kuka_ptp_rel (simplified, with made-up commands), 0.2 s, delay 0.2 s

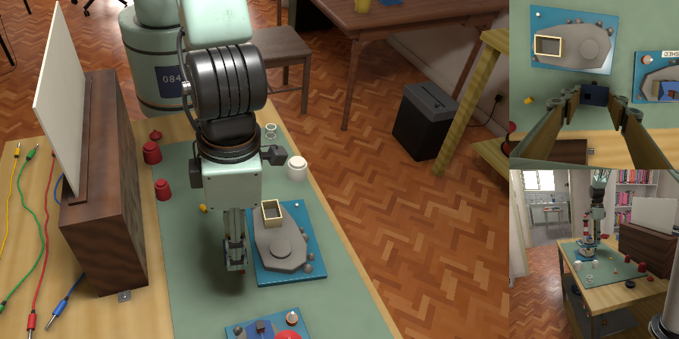R joints -1 47 94 -1 38 -79, 873 17 104, 1 -1 -100, 99 -16 2, 55. Torso joints 154. Camera 1282 -59 696, -69 20 -69, 27 96 0

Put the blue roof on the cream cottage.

PTP_REL {A1 -2.36, A2 -2.00, A3 3.68, A4 0.21, A5 -1.87, A6 1.80}
GRIP(51.0)
